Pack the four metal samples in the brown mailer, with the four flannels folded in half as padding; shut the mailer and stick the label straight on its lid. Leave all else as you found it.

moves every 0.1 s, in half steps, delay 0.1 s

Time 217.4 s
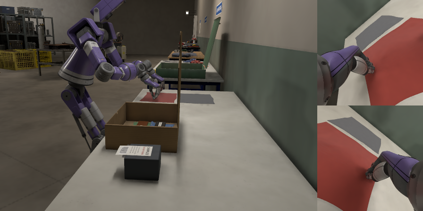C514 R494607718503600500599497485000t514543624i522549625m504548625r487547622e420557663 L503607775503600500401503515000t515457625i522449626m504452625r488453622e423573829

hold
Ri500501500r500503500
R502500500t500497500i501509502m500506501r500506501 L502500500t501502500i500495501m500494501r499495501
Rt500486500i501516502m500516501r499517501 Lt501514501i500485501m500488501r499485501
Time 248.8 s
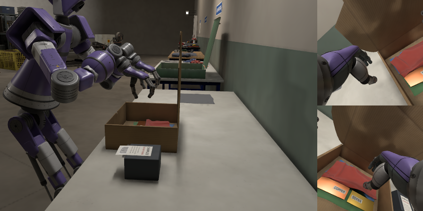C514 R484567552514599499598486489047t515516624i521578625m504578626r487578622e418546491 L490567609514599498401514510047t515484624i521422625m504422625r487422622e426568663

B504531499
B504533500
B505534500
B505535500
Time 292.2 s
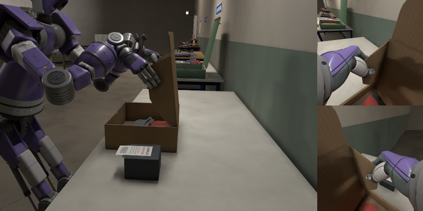C514 R498543504565575511522495403000t516540624i521555625m505551625r487552621e419543472 L507544592561575476459504409000t517460624i521444626m504448624r488451621e428562617

R495504512 L493506489500498496500
R497504510500500500500 L495504490
R498502506500500500500t499512496i500493498
R500502504
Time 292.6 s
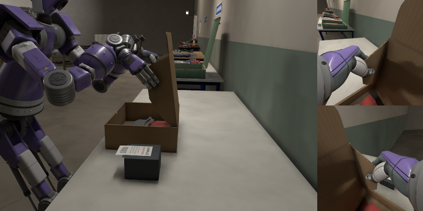C514 R497544506567573510520495402000t517540625i521556626m505551625r487552621e419545473 L506544591564573477461505408000t517460624i521443626m504448624r488451621e426564616

hold
hold
R498504504500498500500 L497504492500502500500
R494506504500498498500 L493506492500502498500t497492497
R492508503500498496500t498511496i499492497m500495498 L491508493500504496500
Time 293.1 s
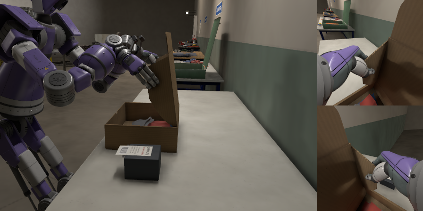C514 R496544506568572510519495402000t517540625i521556626m505551625r487552621e418545473 L505544591565572477462505408000t517459624i521443626m504448624r488451621e425564616

R490508503500498496500 L490510495500504494500
R490508505500498496500 L490510495500502494500
R492508505498498494500 L491510493500502496500
R490510505498498494500 L489510493500504496500
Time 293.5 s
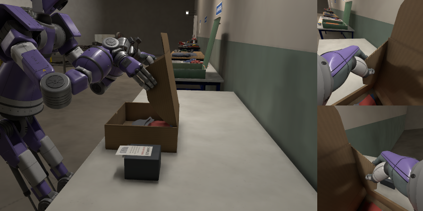C514 R494545506572569509519493402000t516540625i521556626m505551626r487552621e416547472 L503545591569569477462507408000t517459624i521443626m504448624r488451621e422567617

R490510505500498496500 L489510493500504496500
R490510505500498496500 L489510493500504494500
R492510503500498496500t497511495 L491510493500502494500
R492510503500498496500 L492510495500502496500
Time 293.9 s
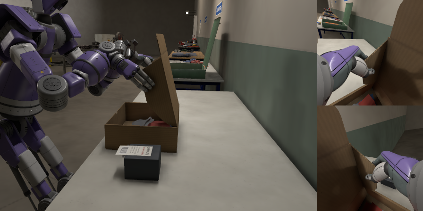C514 R492547507575566509519492402000t517540625i521556626m505551626r487552621e414549471 L501547591572566476462508408000t517459624i521442627m504448624r488451621e419569618

R490510503498498494500 L492510495500504496500
R490510505498498494500 L490512495500504496500
R490510505500500496500 L490512495500504496500
R490510503500500496500e493502492 L492512495500504494500
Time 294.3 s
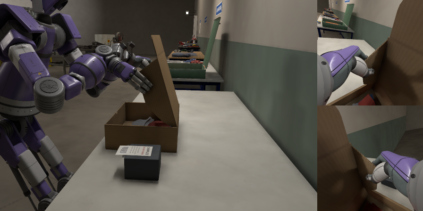C514 R490548507578562509519490402000t516539624i521556626m505551626r487552621e411550470 L499548591574562476463509408000t517459624i521442627m504448624r488451621e416571620

R492510503498498496500 L492512495500502494500
R492510503498498496500t497511496i500491497m500496498 L492512495500502496500t496493497i499513495
R490510505500498494500 L492512495502504496500
R490510505500498494500 L492512495502504496500
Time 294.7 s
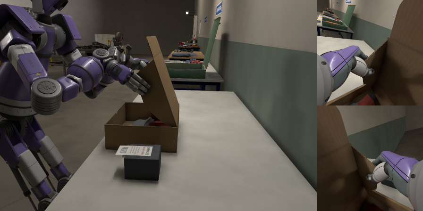C514 R488550507581558508518489402000t516539624i521556626m505551626r487552621e409551468 L497550591578558476463511408000t516460624i521443626m504448624r488451621e411574622

R492510505500498496500 L492512495500502496500e483504515
R492510505498498496500 L492512495500502494500e483504515
R492512503498498494500 L492514497500502494500
R490512503500498494500 L490514497500504496500
